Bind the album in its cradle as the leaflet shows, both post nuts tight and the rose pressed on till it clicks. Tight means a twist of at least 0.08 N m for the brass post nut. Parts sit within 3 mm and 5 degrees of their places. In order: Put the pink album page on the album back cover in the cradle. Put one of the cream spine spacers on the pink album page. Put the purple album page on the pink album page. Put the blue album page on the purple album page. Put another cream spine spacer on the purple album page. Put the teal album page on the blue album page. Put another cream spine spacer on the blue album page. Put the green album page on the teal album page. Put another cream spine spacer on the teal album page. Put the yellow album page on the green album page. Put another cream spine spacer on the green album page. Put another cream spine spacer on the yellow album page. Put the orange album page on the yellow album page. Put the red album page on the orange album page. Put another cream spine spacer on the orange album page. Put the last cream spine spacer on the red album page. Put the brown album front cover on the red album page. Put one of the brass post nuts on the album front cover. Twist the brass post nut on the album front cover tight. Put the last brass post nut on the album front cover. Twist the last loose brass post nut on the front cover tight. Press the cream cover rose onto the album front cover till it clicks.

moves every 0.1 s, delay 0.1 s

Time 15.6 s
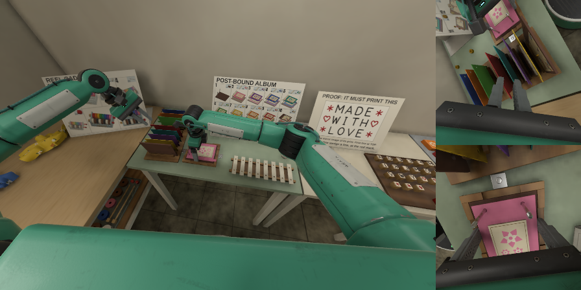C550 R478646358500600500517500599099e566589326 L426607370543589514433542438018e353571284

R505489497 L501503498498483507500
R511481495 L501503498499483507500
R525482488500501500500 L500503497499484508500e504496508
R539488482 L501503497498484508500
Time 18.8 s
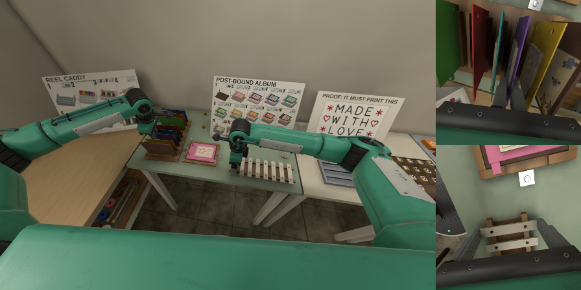C550 R520646340500600500519500598100e610591314 L426629369489598515491514401005e363575299

hold
R501498499 L501497498
R500487499 L501485497
R498475501 L500470496
R493465506500499501500 L500457496
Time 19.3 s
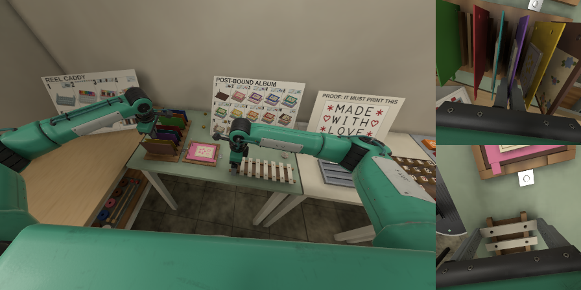C550 R520644340500600500519500598100e610590314 L426627368489598515491514401005e363574298

R485461513 L500449496500501500500
R474468517500499500500 L500446493500502499500
R464478517 L498449489500504498500e495480497
R457488516 L495464480501510495500
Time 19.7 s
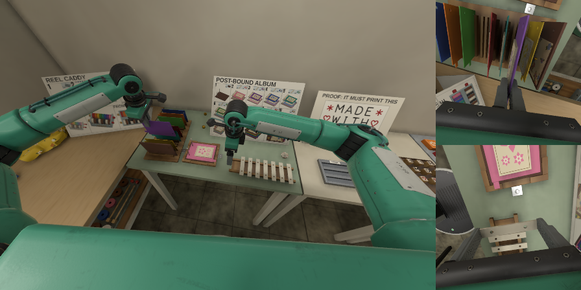C550 R515631344499600500518500598100e603583321 L425609367489598516490514402005e361568299

R454495515 L494480472501515493500
R453498514501499500500 L493490472501516492500
R454499514 L495494478501516491500
R455500514 L499496486501517491500
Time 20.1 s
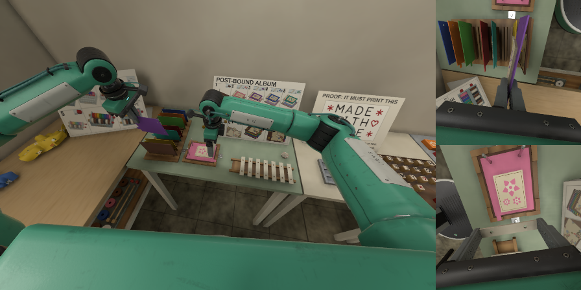C550 R493627352500600499517501599100e583580327 L423595357502598518472518406005e354563288

R458502514 L502498492501517492500
R467504512 L502498496501513494500
R478504508 L502499498501509495500
R490502504
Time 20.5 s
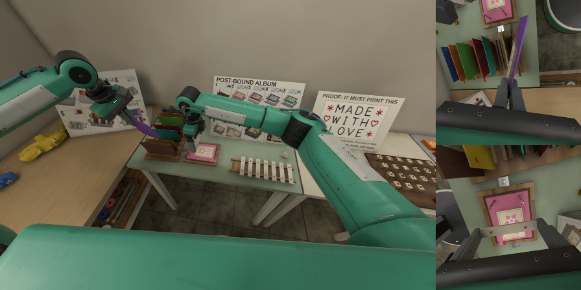C550 R477627357501600499517500599100e564578329 L423595353517597518455523414005e350563279

L501498499500501499500
L501498499
hold
R499500499 L501499499500501500500
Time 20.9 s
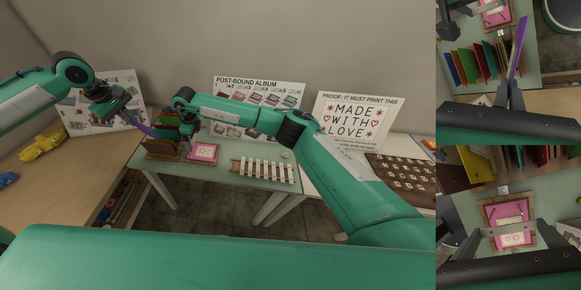C550 R472628359500600500517500599100e561578329 L423594353521596517451525417005e349563278

R491501500500500499500 L500499499500504498500
R484503501500500498500 L500498499501508496500
R487503500500499498500 L499498499502511495500
R496503499 L500498499501513494500
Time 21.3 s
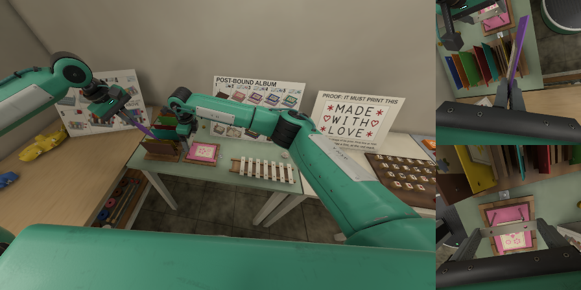C550 R468629360502600500517500599100e556578329 L422594353525595516446527420005e349564277

R502504499 L501497500501515493500
R503506499 L500497500502515492500
R501511499 L499498499502515492500
R500516499 L499498498501515493500
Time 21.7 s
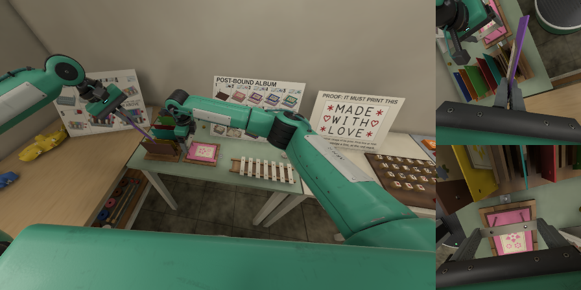C550 R467632360502600500516500599100e554579328 L422594353538592511434536434005e348564274

R501518499 L499497499501515493500
R501518499 L499497499501515493500
R501519499 L499498498501515493500
R501517499 L499498498501515492500e502502504
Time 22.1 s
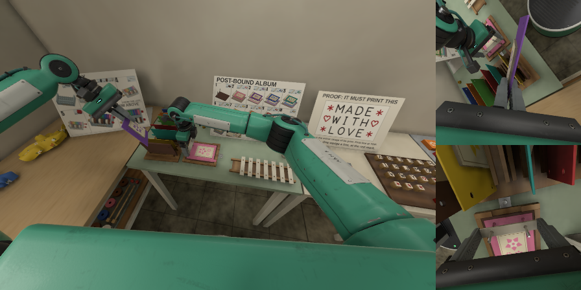C550 R468640360502600500516500599100e554583328 L421593353550587503425545451005e348565274

R501511499e496509497 L499497499502515492500
R501505499500500500514 L499497498502515493500
R501501499 L498497498501515493500
R501497499 L498497498501515493500
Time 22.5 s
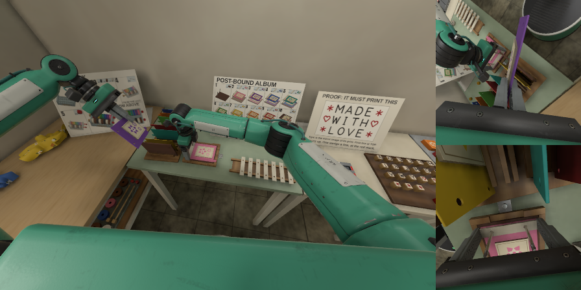C550 R468646360502600500516500599100e554586326 L420593353558581493422554468005e349567275

R500487499 L498498498501515493500
R501473499502498501500 L498497498501515493500
R501460499504495501500 L499497498501515493500
R501454497506493501500 L500498498502515493500e507504513
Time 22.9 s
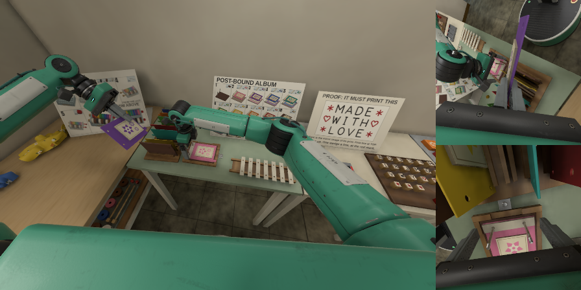C550 R467640360502600501515499599110e555583327 L419592352565573478424564490005e351570279

R502458489509490502500 L504499498502515492500
R503467482511488502500 L510499498501515493500
R503473479511487502500 L517501498501515493500
R503475477511487502500 L523502498501515493500
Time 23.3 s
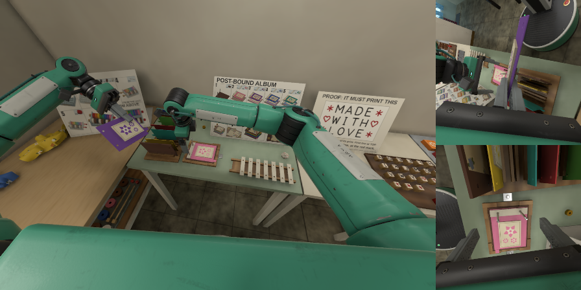C550 R468623356498599514501486599110e561574330 L420592352566566465432573508005e354572285

R503475476511487502500 L529504499501515493500
R502476476510487502500 L535506499502515493500
R502476477510487502500e509491501 L541507499502515493500e524512528
R503476476511487501500 L544507499501515493500e527512529
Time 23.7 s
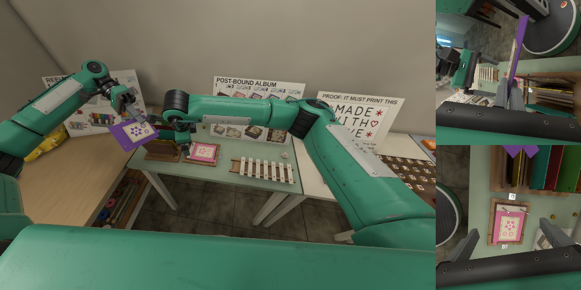C550 R469612346490595529482469593110e567568331 L432594352563560451444579525005e361578295

R503476476511487502500 L547507499501515492500e531514530
R502478478510487502500 L547508499501514492500
R500487486508491501500 L547509499502514493500
R499497493505495501500 L546510498502513494500
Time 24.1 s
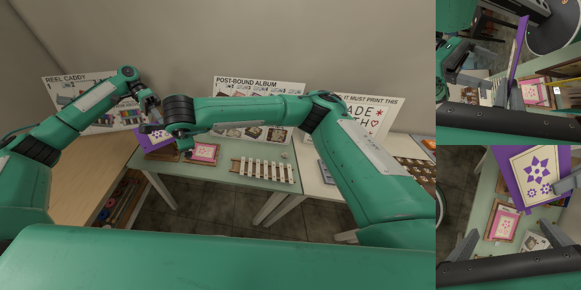C550 R470602336480589542465454582110e571563331 L452598352557553438461584537005e374583308

R499501497502497500500 L544511495501511495500
R500501499500499500500 L541511492501509496500
L533510489501505497500e520508510
L523509489
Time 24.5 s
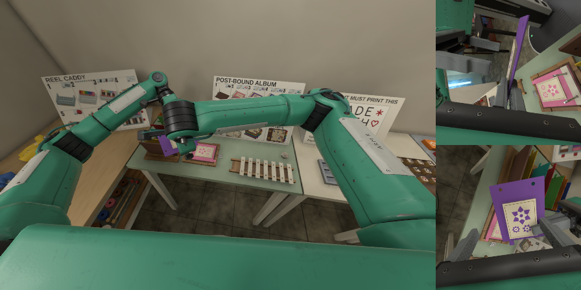C550 R469602335478587545461450577110e571562331 L471603351550550429475586544005e388589317

L511505493
L503501497500500500500
hold
hold
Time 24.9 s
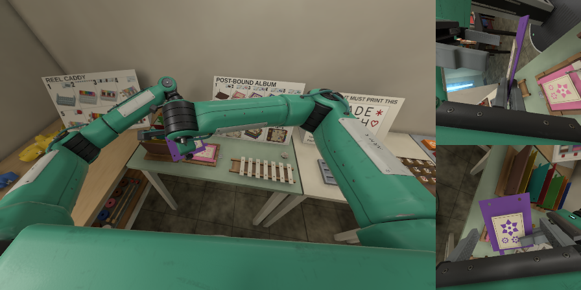C550 R469602335478587545461450578110e571562331 L477606348549550429477586545005e391591318

R499510504500500501500
R497519508
R497519509501501501500
R498513506
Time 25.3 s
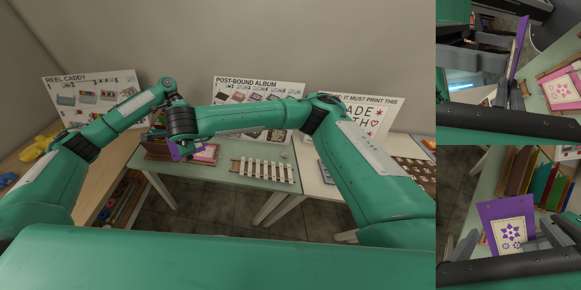C550 R468607337477586545462450578110e571565331 L477606348549550429477586545005e390591318

R499507502
hold
hold
R501498499500500500484
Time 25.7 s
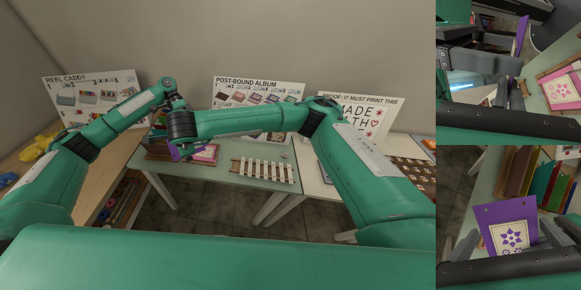C550 R467610339477586545463449578110e571567331 L477606348549550429477586545005e390591318

hold
R501499499
hold
L501498499500500500514
L501498499500500500513
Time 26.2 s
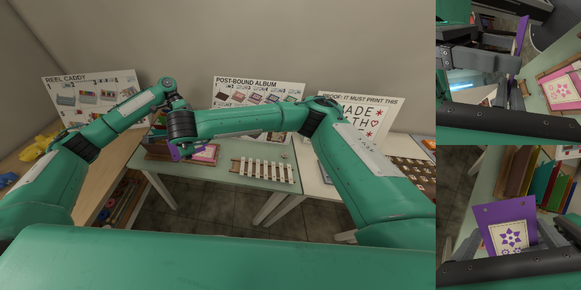C550 R467610339477586545463449578099e571567331 L477606348549550429477586545005e390591318

hold
hold
L500498501
L496492510
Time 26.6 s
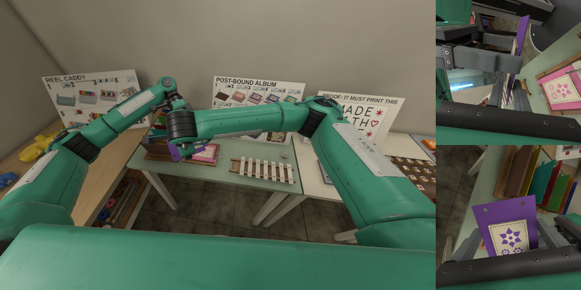C550 R467610339477586545463449578099e571567331 L477606348549550429477586545018e390591318

R502499500 L491485521
R504502503497503500500 L487483528500496502500
R507506507494507499500 L486485530499491505500
R510509510491510499500 L488492524499487507500
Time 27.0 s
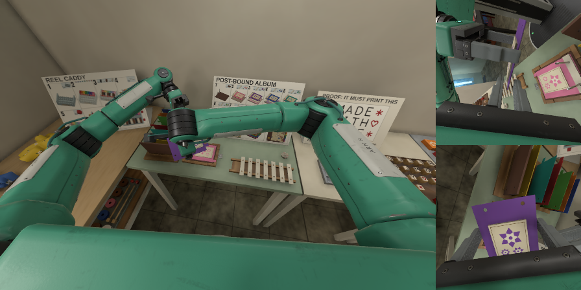C550 R468611340479588543465452580099e571568331 L472600359551551431473586543018e393587320

R512511512489512499500 L492499517499484507500
R513513513488513498500 L493502513499482508500
R513513513489513498500 L493503513499482508500e487494494
R512512513489513498500 L493503513499483508500e488492495
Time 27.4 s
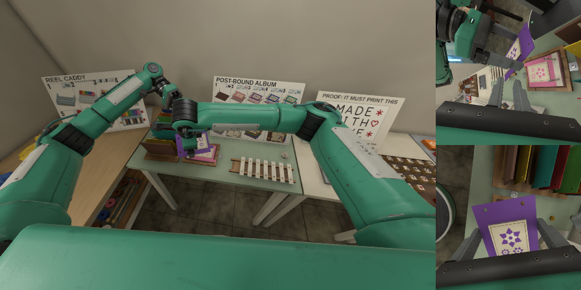C550 R473617346488594531480467592099e572571330 L468600367561556443454583532018e389584319

R513511513488513498500 L493503513499483508500
R512511513488513498500 L493503513499483508500
R512511513489514498500 L492503513499483508500
R512512512489513498500 L492503513499483508500
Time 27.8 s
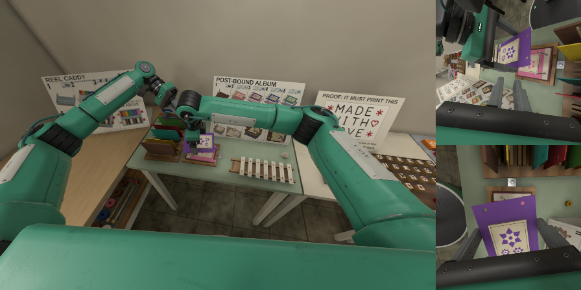C550 R478622352496599515499485599099e572575329 L464602373566563459438577517018e383581316

R511512511490512499500 L493502513499483508500
R508512509493509499500 L494501510499486506500
R506512505495506499500 L496501507499490504500
R503507501 L498500503500495502500
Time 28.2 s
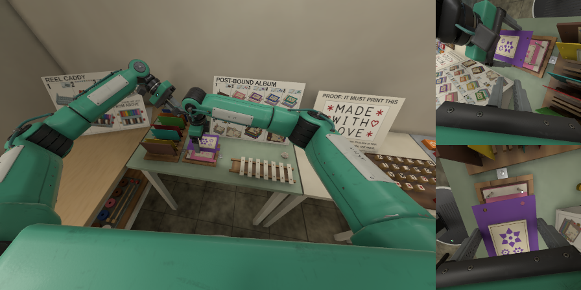C550 R481628357500600501515499599099e571578329 L461603379567569473429570500018e379579313

L500499500
R501499499
hold
R499499499 L500499499500499501500
R493500501 L498500503500495503500
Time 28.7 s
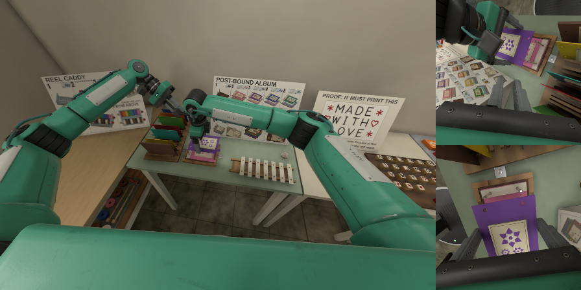C550 R482629357500600500516500599099e571579329 L460603379567569475428569498018e378578313

R487502502500501499500 L496501506499491504500
R490503501 L493502509499487506500
R497503500 L492503512499484507500
R501503499 L492502513499483508500e496490499
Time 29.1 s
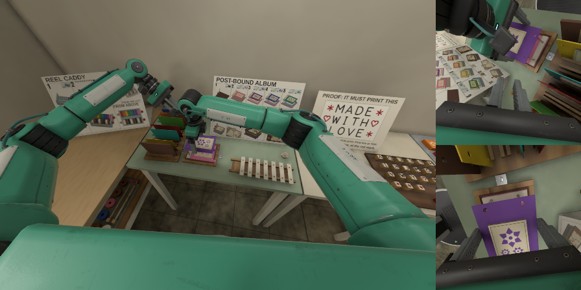C550 R478630358501600500517500599099e566579329 L458604382566573482425565487018e377577312

R502505499 L491502513499483508500
R501510499 L490502513499483508500
R500516499 L490503513499483508500
R500517499 L490503513499483508500
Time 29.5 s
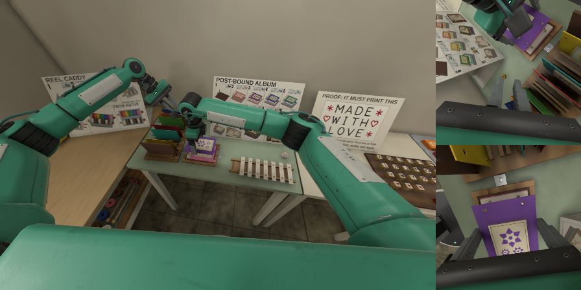C550 R478633358501600500517500599099e566581328 L454606388560580495423556469018e374574311

R501517499 L490503512499483508500
R501517499 L490502512499483508500
R501516499 L490502512499483508500
R501511499 L490502512499483508500
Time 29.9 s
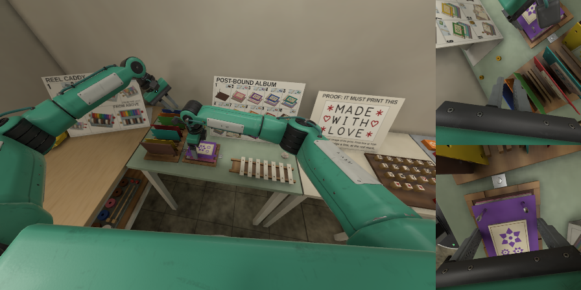C550 R478642358501600500517500599099e566585327 L449608395548587509429545446018e374571311

R501505499500500501514 L489502512499483509500
L489502512499483509500
R502497499 L490503511499483508500e507492507
R507487497 L489502511499483508500e508490508
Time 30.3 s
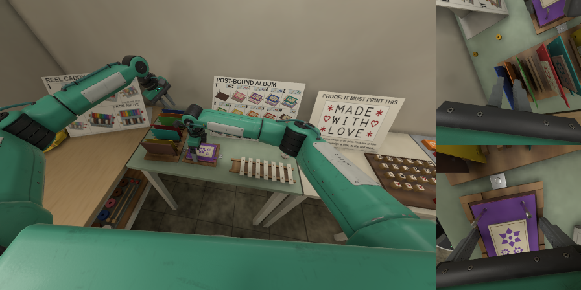C550 R478645358500600500517500599110e566587327 L443610400533593518441535427018e375568313

R515479493 L488501511499483508500
R531482487 L489501511499483508500
R545490481e546503494 L490502511499483508500
R552495479500501500500 L490501511499483508500
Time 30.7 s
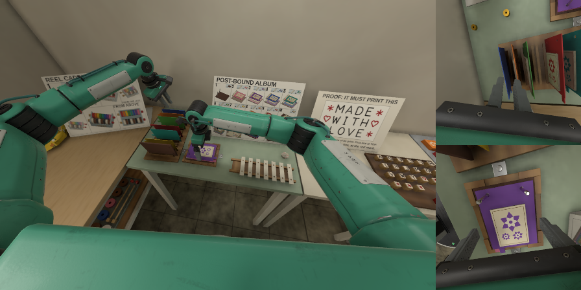C550 R485639355500600500517500599110e575584327 L438611406516596523458527413018e379564316

R553496479 L489501510499483508500
R552496479 L488502509499483508500
R552496478 L489502508499484508500
R552499478 L492506503499488506500
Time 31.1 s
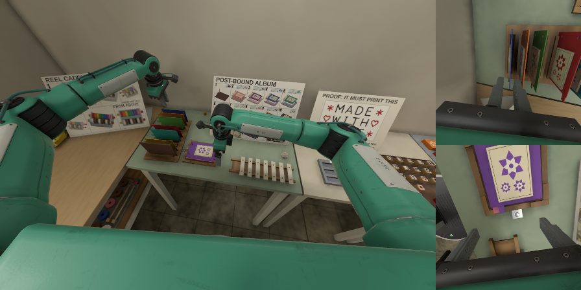C550 R504637348500600501518500598110e597585322 L433612410501597523477522405018e383562320

R550502479500501500500 L495510497500493504500
R539506483 L497507496500497502500
R527508488
R514506494
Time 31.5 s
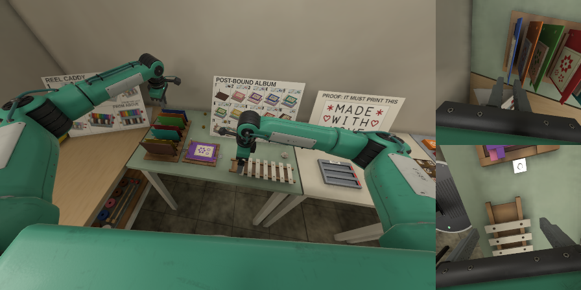C550 R527638339499600501519499598110e617585312 L429615411489597521490520402018e385563321

hold
hold
hold
L501499498
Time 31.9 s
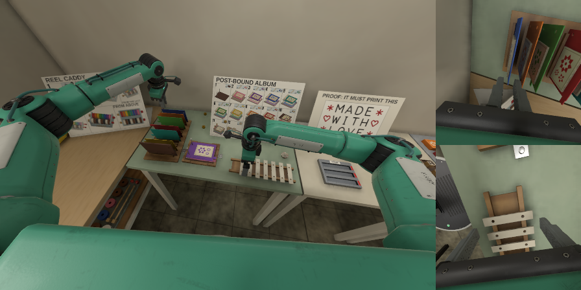C550 R531640337500600500519500598110e621585310 L430616411489597520490519402018e386563321

hold
R499503500 L500504500
R495511501 L500513501
R494516501 L501521503500499500500e508507505
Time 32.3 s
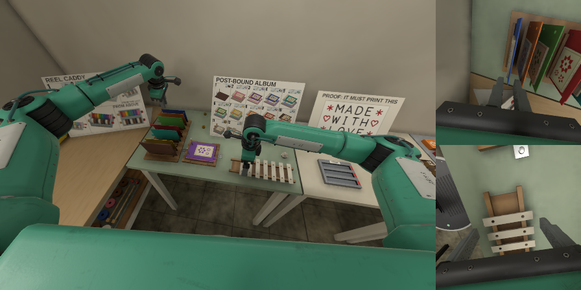C550 R531640338500600500519500598110e620585310 L430616411489597521490520402018e386563321

R497514500499500500500 L501524504
R499509499 L501521503
L501518502
L501512502499500500500
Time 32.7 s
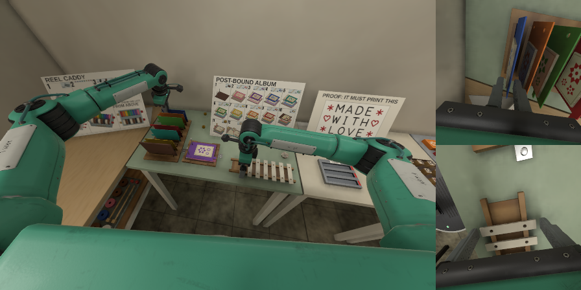C550 R529646338500600499519501598110e618588310 L430626413489597520491519402018e388567322

L501504502496500500500
L501499502496500500500
hold
L500498499
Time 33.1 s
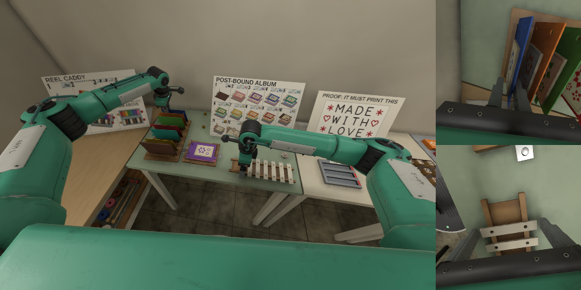C550 R529646338500600499519501598110e618588310 L430630415489598516491515402018e391568324

R500499499500500500484 L499498499500500501482
hold
hold
hold
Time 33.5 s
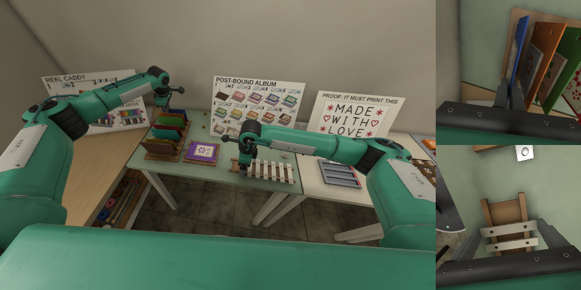C550 R529646338500600499519501598100e618588310 L430629415489598516491515401005e392568325

R500497499 L500496498
R499487500 L500484497
R495476501 L500470495
R480473506 L501456495e499479501
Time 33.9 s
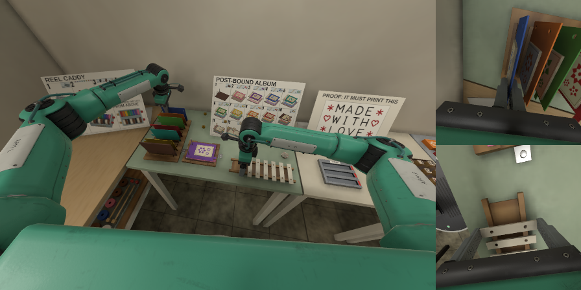C550 R528643338500600499519501598100e618587310 L430625414489598516491515401005e391567324

R464478512500499499500 L500448496500501499500
R455483516 L500446497500503498500
R453487517 L499452497500505497500
R453488518501499501500 L500470497500510495500
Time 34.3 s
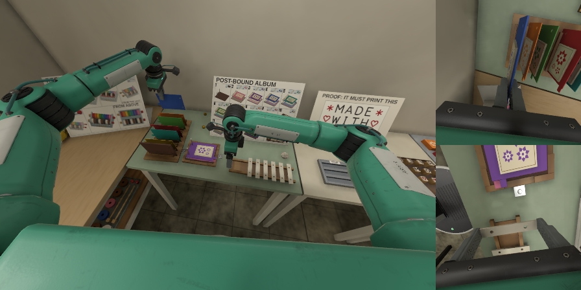C550 R515635343501600499518501598100e605584319 L430606413491598516489515402005e389558323

R453489517 L500488497501515493500
R453489516 L499498497502517492500
R453489517 L499500497502517492500
R454492517 L500499497501517492500e493505495
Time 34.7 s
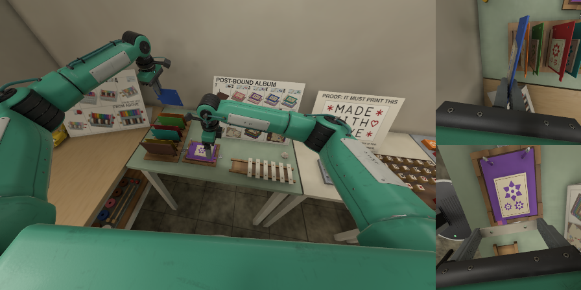C550 R491630352500600499517501599100e584581327 L429599412506598518469519407005e385557320

R457495516501499500500 L501499497501516492500
R465498513 L501498497502513493500
R476502509 L500499497501510495500
R489502504
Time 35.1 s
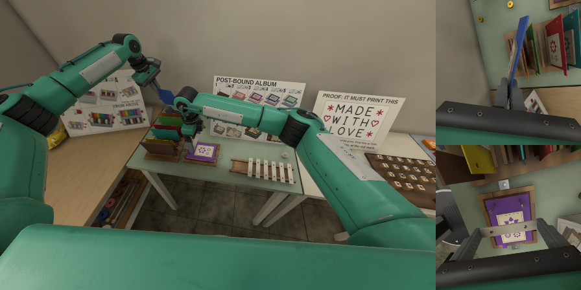C550 R474628358501600499516500599100e564578329 L429599411521596518451526417005e381559318

L502498499500501499500
R502499499500500501500
hold
R499500499 L500499498500501500500
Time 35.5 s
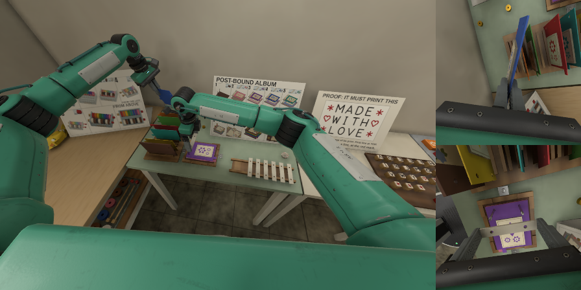C550 R472628359500600500516500599100e560578329 L429599411523596517449526418005e380560317

R491501500 L499499498501504498500
R485502501500500499500 L498498498501507496500
R489502501 L496497498501511495500
R497502500 L496497497501513494500
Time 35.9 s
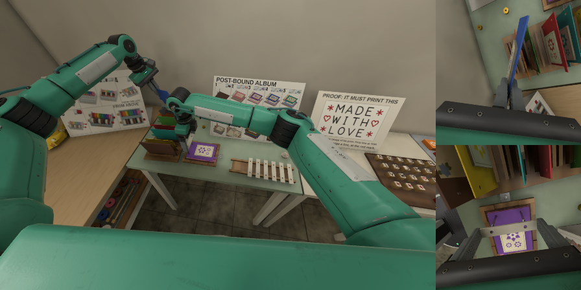C550 R468630360501600499516501599100e556577329 L428598411528595516444529422005e380561317

R502503499 L497497497501514493500
R502506499 L497497497501515493500
R501510499 L496497496502515493500
R500514499 L495497496502515493500e504503503
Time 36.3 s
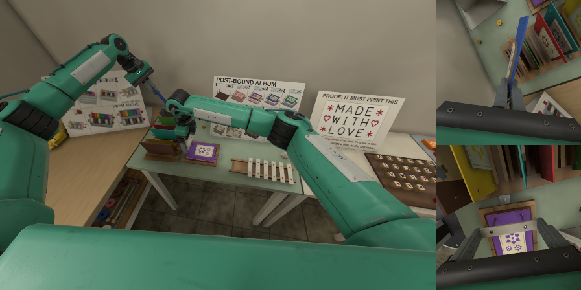C550 R467631360501600500516500599100e555578328 L426598410539591511433536435005e379563316

R501516499 L494497496501515493500e506499504
R501517499 L495496497501515493500e510501507
R501517499 L496496496501515493500e512503509
R501515499 L496497496501515493500e513503508
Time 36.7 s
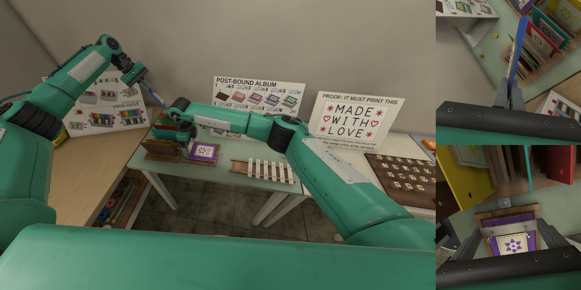C550 R467639360501600500516500599100e555582328 L424597409551586502425546452005e380564317

R501510499 L495497495501514493500e513501509
R501505499501500500514 L497497494501515493500
L499497491502515493500
R501497499 L503498489502515493500
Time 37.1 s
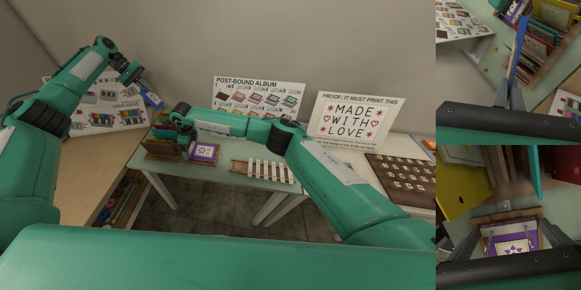C550 R467644360501600500516500599110e554584327 L422596407560579490422556474005e385565320

R501486499 L507499486501515493500
R501474499501498500500 L512499482501515493500
R501462498504495501500 L516500477501515493500
R501455495507492502500 L521500474501515493500
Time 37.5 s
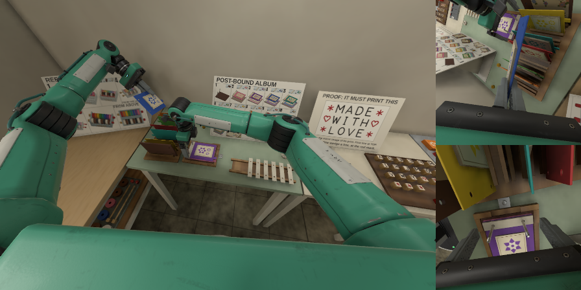C550 R467639360501600501515499599110e555581327 L424596402565573479424564491005e386567321

R502460488510489502500e514484504 L525501471501514493500
R503469481511487501500 L527501469501515492500
R503474478511487501500 L528502469501515492500e499512498
R503476478511487502500 L529502469501515493500e500510498
